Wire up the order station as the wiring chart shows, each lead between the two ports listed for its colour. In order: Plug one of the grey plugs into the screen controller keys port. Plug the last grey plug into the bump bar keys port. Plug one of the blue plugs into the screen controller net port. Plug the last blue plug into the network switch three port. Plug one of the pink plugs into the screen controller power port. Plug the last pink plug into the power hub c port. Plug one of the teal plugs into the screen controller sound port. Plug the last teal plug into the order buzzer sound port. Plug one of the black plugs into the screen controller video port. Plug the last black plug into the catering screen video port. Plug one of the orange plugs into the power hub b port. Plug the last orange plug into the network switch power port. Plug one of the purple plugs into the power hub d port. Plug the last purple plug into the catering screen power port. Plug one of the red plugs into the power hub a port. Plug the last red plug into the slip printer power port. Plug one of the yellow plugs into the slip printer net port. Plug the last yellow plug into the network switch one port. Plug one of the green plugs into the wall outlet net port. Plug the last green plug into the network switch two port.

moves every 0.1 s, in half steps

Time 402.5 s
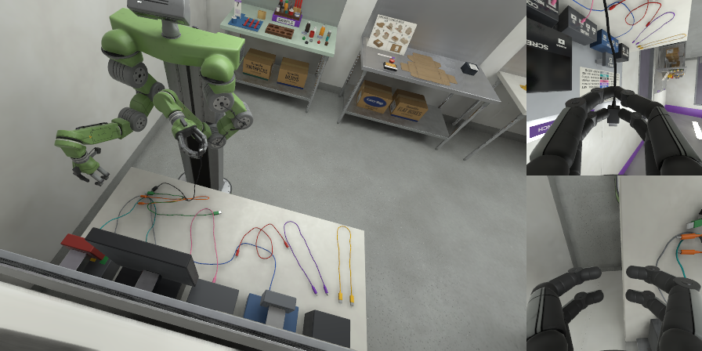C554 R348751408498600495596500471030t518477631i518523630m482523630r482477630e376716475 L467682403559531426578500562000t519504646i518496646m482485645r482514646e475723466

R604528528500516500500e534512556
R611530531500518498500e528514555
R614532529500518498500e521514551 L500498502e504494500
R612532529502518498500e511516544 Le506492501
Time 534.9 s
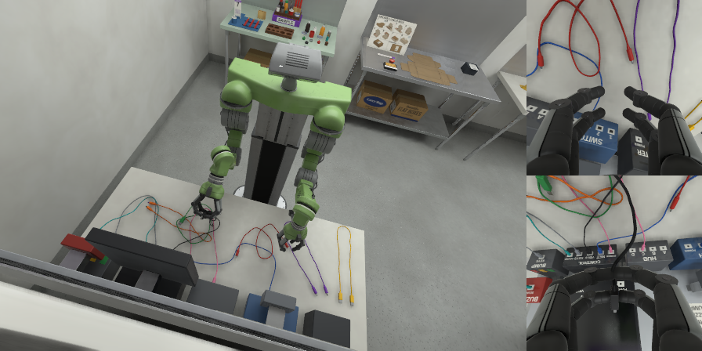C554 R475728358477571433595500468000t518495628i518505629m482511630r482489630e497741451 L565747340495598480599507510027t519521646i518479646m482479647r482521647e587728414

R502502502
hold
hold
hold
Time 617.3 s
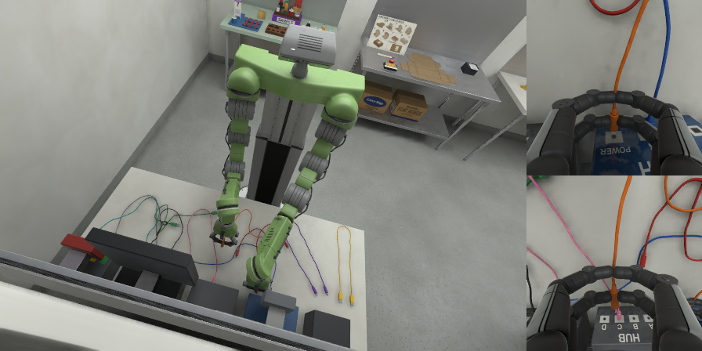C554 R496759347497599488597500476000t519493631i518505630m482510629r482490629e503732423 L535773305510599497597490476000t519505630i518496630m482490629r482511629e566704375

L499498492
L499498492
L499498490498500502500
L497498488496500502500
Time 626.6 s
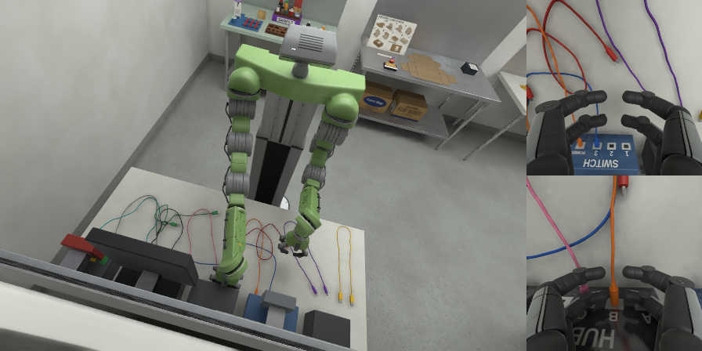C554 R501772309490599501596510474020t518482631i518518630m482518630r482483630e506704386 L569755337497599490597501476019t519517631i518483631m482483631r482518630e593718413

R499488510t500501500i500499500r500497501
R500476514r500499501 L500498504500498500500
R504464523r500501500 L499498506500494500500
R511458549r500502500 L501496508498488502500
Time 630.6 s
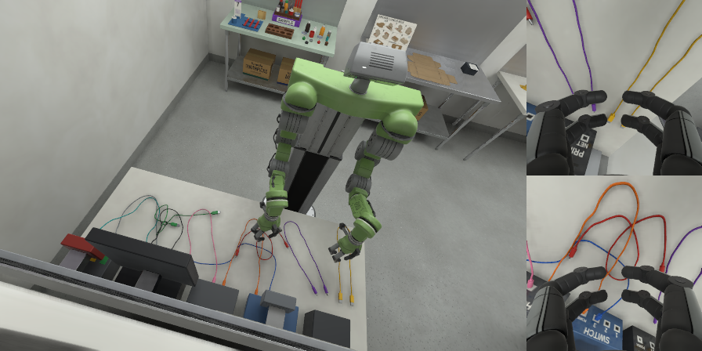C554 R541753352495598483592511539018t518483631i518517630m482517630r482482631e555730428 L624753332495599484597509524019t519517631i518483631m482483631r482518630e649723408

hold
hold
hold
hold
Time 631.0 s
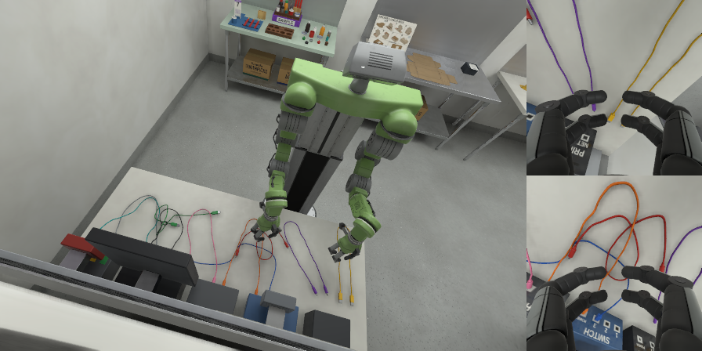C554 R540753352496598483592510538018t518483631i518517630m482517630r482482631e556730428 L623752332496599484597508524019t519517631i518483631m482483631r482518630e650723408

hold
hold
hold
hold
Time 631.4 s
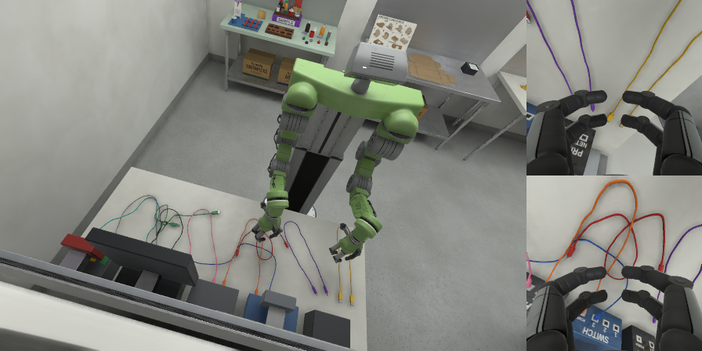C554 R541753352496598483592510538018t518483631i518517630m482517630r482482631e556730428 L624753332496599484597508524019t519517631i518483631m482483631r482518630e650723408

R500500502t500499500i500501500m500501500 L498500502t500501500i500499500m500499500
R505502494t500498500i500502500m500502500r500498500 L493506489502500500500t500502500i500498500m500498500r500502500
R514504485 L485514474504500498500
R525508471502500500500e503492474 L469530450508500497500
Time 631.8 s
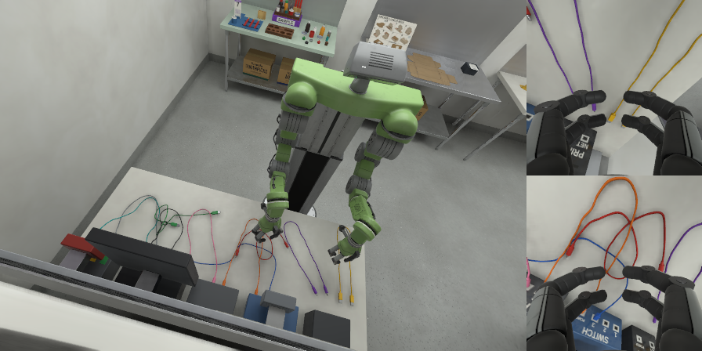C554 R542753350496598483592510538021t518481631i518519630m482519630r482481631e556731426 L622754329496599485597507524022t519519631i518481631m482481631r482519630e649723405

R533514457504500498500e506486466 L454542428513500495500
R538518448504500498500e506480462 L443550413515500496500
R542518446504500498500 L443554411515500496500
R542516448 L461554437508500499500
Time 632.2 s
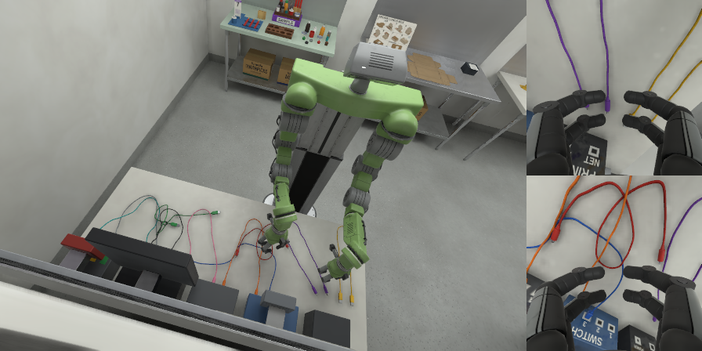C554 R549757340497599487592508539022t518481631i518519630m482519630r482481631e557727418 L612765312500600497597500524023t519519631i518481631m482481631r482519630e640720384

R539514456502500498500 L479554470502500500500
R530508469 L495542493
R520502484 L500524502
R509500495 L500510504
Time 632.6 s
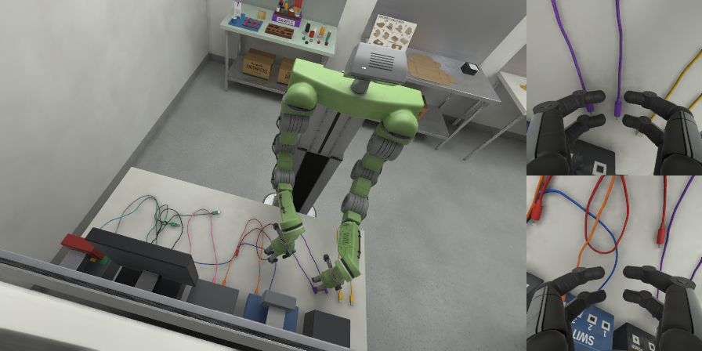C554 R556760332497599489592507539022t518481631i518519630m482519630r482481631e559727411 L609774308501600498597500524023t519519631i518481631m482481631r482519630e638722380

R502500498 L500504502500500500500
hold
hold
hold
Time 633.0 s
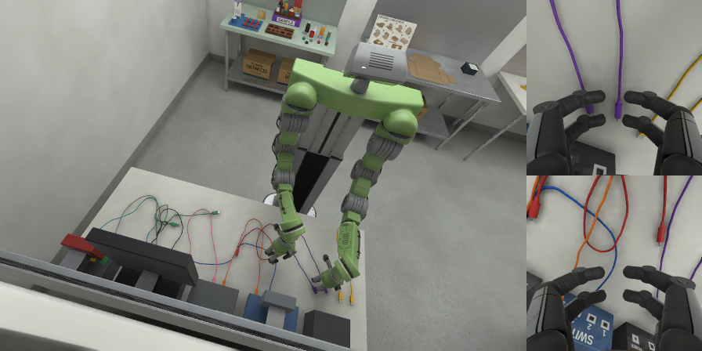C554 R556760332497599488592507539022t518481631i518519630m482519630r482481631e559727411 L609774308501600499597500524023t519519631i518481631m482481631r482519630e637722380

hold
L506506505
L509514505
L511524505500502502500
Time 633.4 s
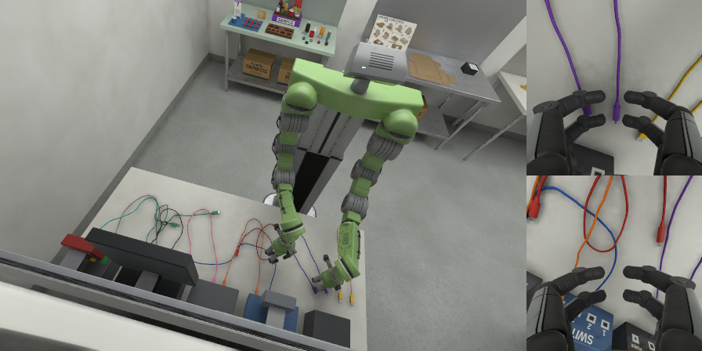C554 R556760332497599488592507539022t518481631i518519630m482519630r482481631e559727411 L610776308501600499597500524023t519519631i518481631m482481631r482519630e638723380

L508526501
L506524503
L502514502498500500500
L500506502
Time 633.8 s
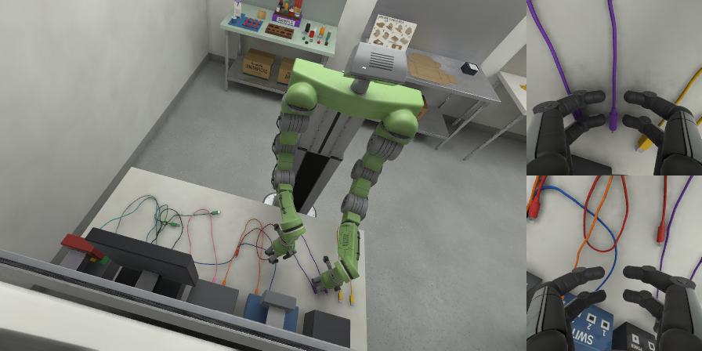C554 R556760332497599488592507539022t518481631i518519630m482519630r482481631e559727411 L611781308500600498597501524023t519519631i518481631m482481631r482519630e639725381

L500502502
hold
hold
Lt500494500i500505500m500505500r500495500
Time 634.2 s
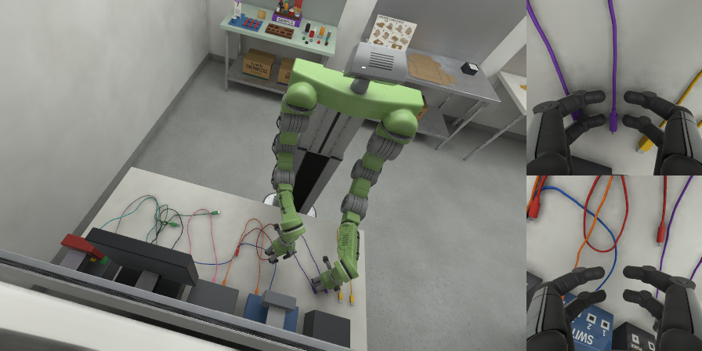C554 R556760332497599488592507539022t518481631i518519630m482519630r482481631e559727411 L611781308500600498597501523022t519519631i518481631m482481631r482519630e639726381

hold
Li500505500m500505500
Lt500497500i500505500m500505500r500495500
Lt500498500i500505500m500505500r500495500
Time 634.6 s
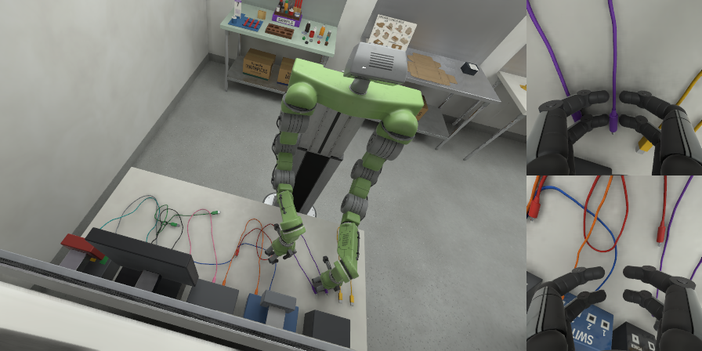C554 R556760332497599488592507539022t518481631i518519630m482519630r482481631e559727411 L611781308500600498597501523011t519513631i518486631m482486631r482514630e639726381

Lt500497500i500505500m500505500r500495500
Lt500497500i500505500m500500499r500501500
Lt500496500i500505500m500500499r500501500
Lt500496500i500505500
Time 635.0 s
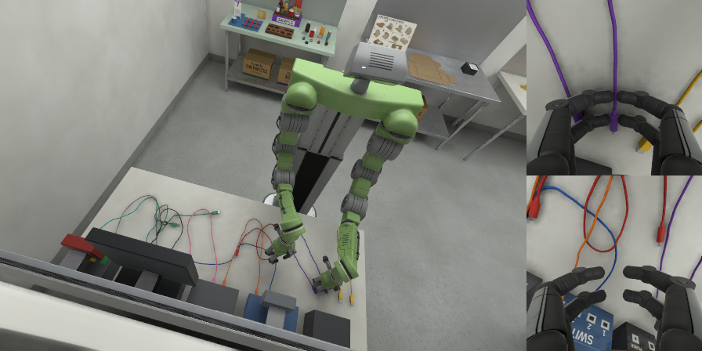C554 R556760332497599488592507539022t518481631i518519630m482519630r482481631e559727411 L611781308500600498597501523002t519510631i518492631m482487631r482514631e639726381

Lt500496500i500505500
Lt500495500i500506500
Lt500500499i500502499r500499499
Lt500490492i500516489m500515491r500485491
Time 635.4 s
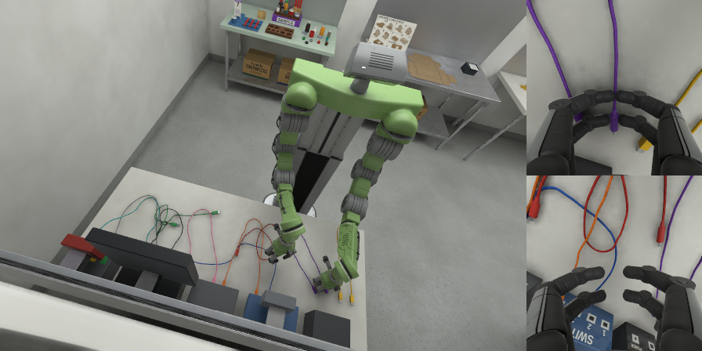C554 R556760332497599488592507539022t518481631i518519630m482519630r482481631e559727411 L611781308500600498597501523000t519508632i518493632m482487631r482514631e639725381

Lt500482484i500527476m500527480r500473480
R500498502 Lt500476479i500533466m500533471r500467471
Li500532468r500468472
L500492502t499479482i500531471m500531473r500468473
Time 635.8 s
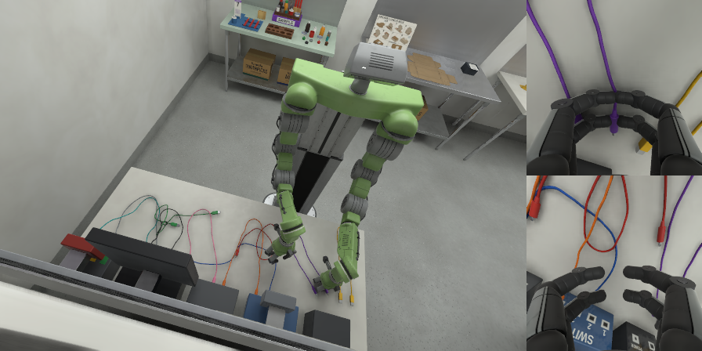C554 R556760332497599488592507539022t518481631i518519630m482519630r482481631e559727411 L611781308500600498597501523000t519505629i518496629m482490629r482511629e639726381

L500486502
L504474502
L510460503t501479483
R508500497 L532452504498500500500
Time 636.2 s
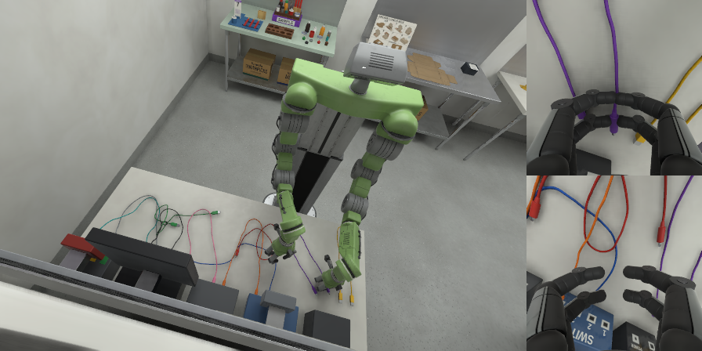C554 R556760332497599488592507539022t518481631i518519630m482519630r482481631e559727411 L612776308500600498597501523000t518506629i518496629m482490629r482511629e639724381

R521502488502500500500 L568456508494500501500
R545506475504500498500 L596462509492500503500
R573510456504500498500 L606466508492500503500
R593514442506500499500 L602468507494500501500
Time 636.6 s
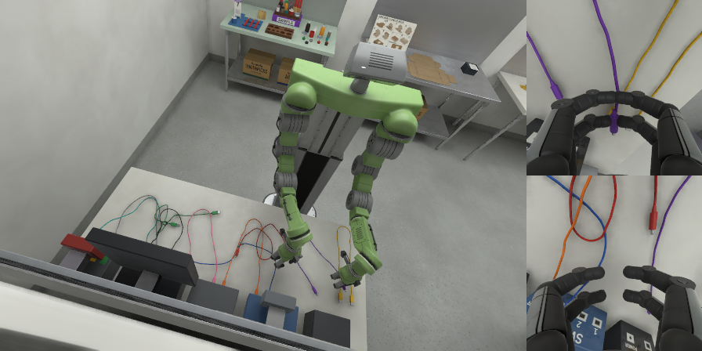C554 R565762326498600491592505539022t518481631i518519630m482519630r482481631e562725404 L629768309498600492597504523000t519505629i518496629m482490629r482511629e647725387

R602516435506500497500 L594470506494500501500
R606516433506500497500 L576476504494500501500
R606516435506500497500 L554482504
R591522446504500496500 L530490505
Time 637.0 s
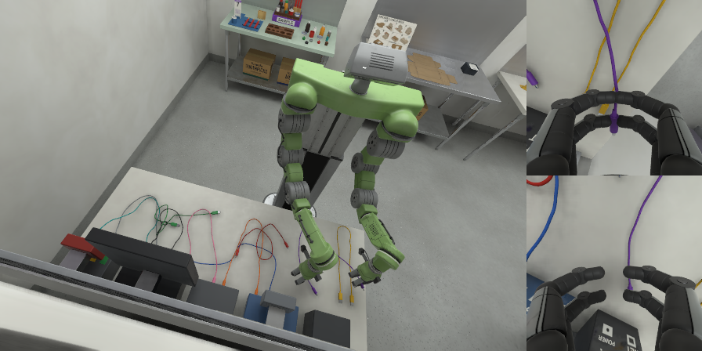C554 R587766312499600498592502539022t518481631i518519630m482519630r482481631e572717388 L645763310496599488597506523000t519505629i518496629m482490629r482511629e653725391

R560536464
R532540483 L500498504
R511532495
R500518500498500498500
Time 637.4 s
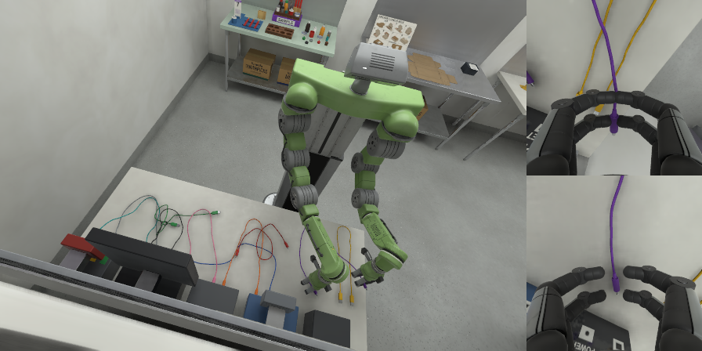C554 R596773307500600499592500539022t518481631i518519630m482519630r482481631e577714383 L647762310497599488597506523000t519505629i518496629m482490629r482511629e654724391

hold
R498502504
hold
hold
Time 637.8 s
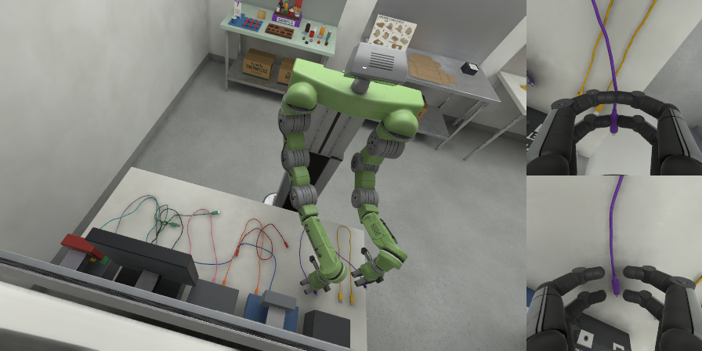C554 R596774307501600499592500539022t518481631i518519630m482519630r482481631e577714383 L647762310497599488597506523000t519505629i518496629m482490629r482511629e654724391

hold
hold
R498496502 L498498504
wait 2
R498498504
hold
R498500504500498500500
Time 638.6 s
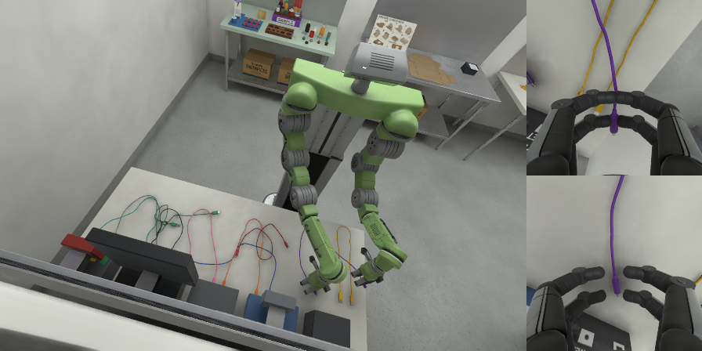C554 R596774307501600498592500539022t518481631i518519630m482519630r482481631e577714383 L647762310497599488597506523000t519505629i518496629m482490629r482511629e654724391

R498506504502492500500
R500514504502486500500
R500522502502486502500
R500526502502488502500
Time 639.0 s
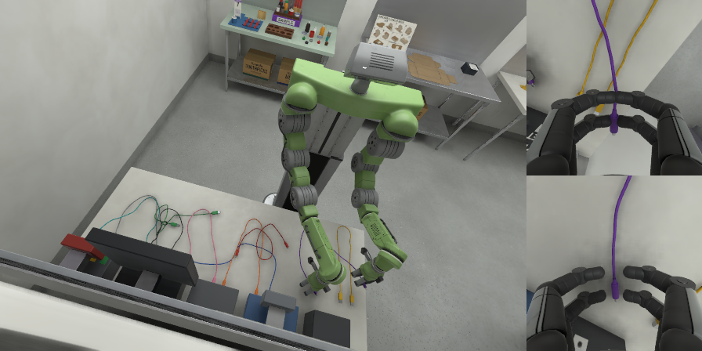C554 R596777307500600500589500546022t518481631i518519630m482519630r482481631e577713382 L647762310497599488597506523000t519505629i518496629m482490629r482511629e654724391

R500522502
R500516504
hold
R498500504
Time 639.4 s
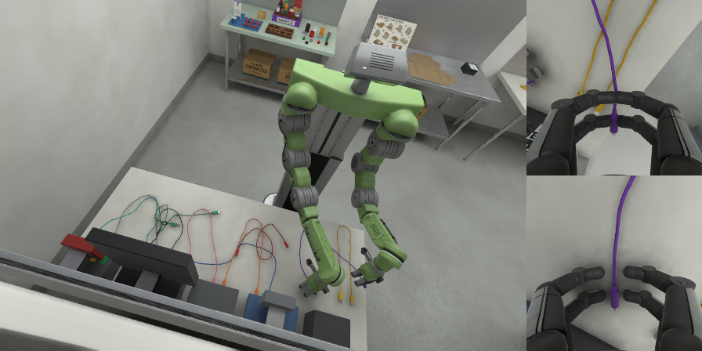C554 R596781307499600501587500549022t518481631i518519630m482519630r482481631e577713381 L647762310497599488597506523000t519505629i518496629m482490629r482511629e654724391

hold
hold
Rt500504500i500497500m500497500r500503500
Rt500506500i500495500m500495500r500505500
Rr500505500
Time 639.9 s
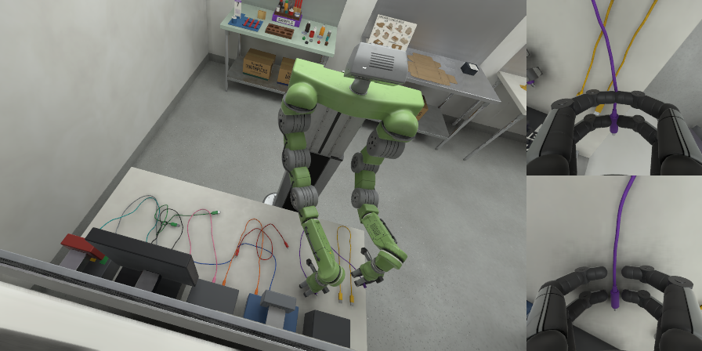C554 R596781307500600501587500549015t518485631i518516631m482516631r482484631e577713381 L647762310497599488597506523000t519505629i518496629m482490629r482511629e654724391

Rt500504500i500495500m500495500r500505500
Ri500495500m500495500r500505500
Rt500502500i500495500m500495500r500505500
Rt500503500i500495500m500499500r500503500
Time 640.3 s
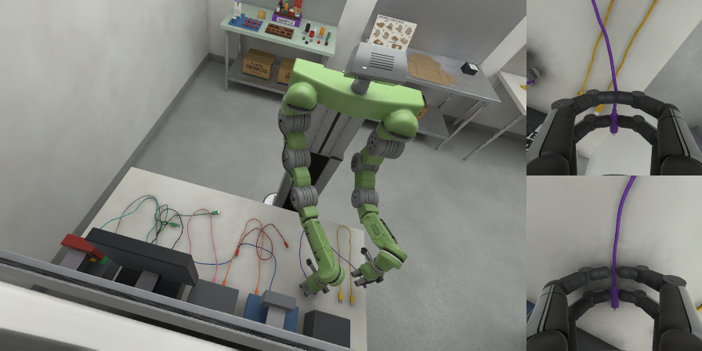C554 R596781307500600500587500549006t518488631i518511631m482512631r482488632e577713381 L647762310497599488597506523000t519505629i518496629m482490629r482511629e654724391

Rt500504500i500495500m500501500r500500499
Rt500504500i500495500
Rt500504500i500495500m500500499
Rt500504500i500494500
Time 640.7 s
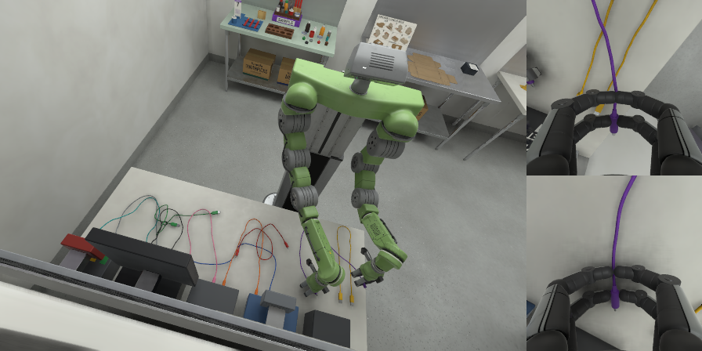C554 R596781307500600501587500549000t518492632i518507632m482514631r482487631e577713381 L647762310497599488597506523000t519505629i518496629m482490629r482511629e654724391

Rt500505499i500494499
Rt500505496i500492495m500493497r500507497
Rt500514488i500478483m500479487r500521487
Rt500522480i500469469m500470475r500530475
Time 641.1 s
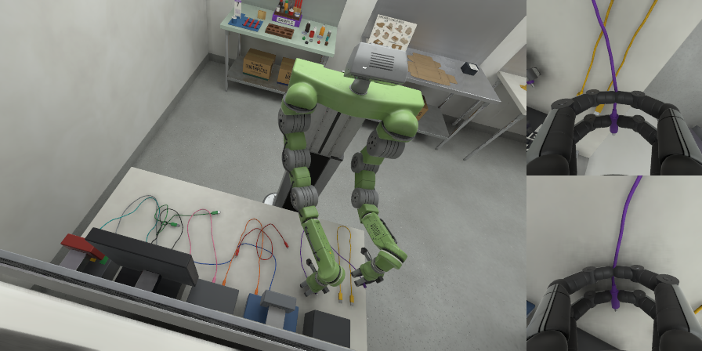C554 R596781307500600501587500549000t518493631i518506631m482511629r482489630e577713381 L647762310497599488597506523000t519505629i518496629m482490629r482511629e654724391

Rt500524478i500467465m500468471r500532470
Ri500467467m500469472r500532471 L498498504498502500500
R500488504t501522481i500468469r500532472e500500498 L493494507498506498500e497492506
R497476506m500468473r500531473e498496498 L486488515496514498500
